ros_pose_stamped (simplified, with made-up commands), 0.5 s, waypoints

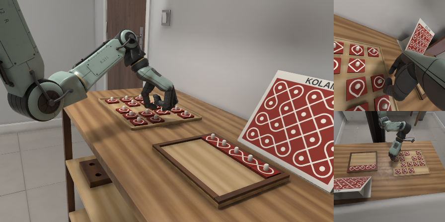R 607 27 49, 0 0 -100, 62 -79 0, 6, tips 22 38 128, 24 74 131, 8 52 90, -13 49 80. Base. Camera 13 -619 340, 66 68 -31, 73 -68 7
pose: {position: {x: 0.6067, y: 0.0271, z: 0.0488}, orientation: {x: 0.945, y: 0.327, z: 0.001, w: 0.002}}
gripper: {position: 0.0059}
thumb: {thumb_x: 0.0221, thumb_y: 0.0381, thumb_z: 0.1283}
index: {index_x: 0.0237, index_y: 0.0741, index_z: 0.1308}
middle: {middle_x: 0.0075, middle_y: 0.0520, middle_z: 0.0896}
ring: {ring_x: -0.0134, ring_y: 0.0485, ring_z: 0.0796}
base: {forward: 0.0000, left: 0.0000, turn_left: 0.000}

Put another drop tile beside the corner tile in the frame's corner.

pose: {position: {x: 0.6073, y: 0.0451, z: 0.0335}, orientation: {x: 0.945, y: 0.328, z: 0.002, w: -0.002}}
gripper: {position: 0.0063}
thumb: {thumb_x: 0.0223, thumb_y: 0.0379, thumb_z: 0.1284}
index: {index_x: 0.0236, index_y: 0.0740, index_z: 0.1307}
middle: {middle_x: 0.0084, middle_y: 0.0522, middle_z: 0.0890}
ring: {ring_x: -0.0134, ring_y: 0.0487, ring_z: 0.0789}
base: {forward: 0.0003, left: 0.0000, turn_left: 0.000}
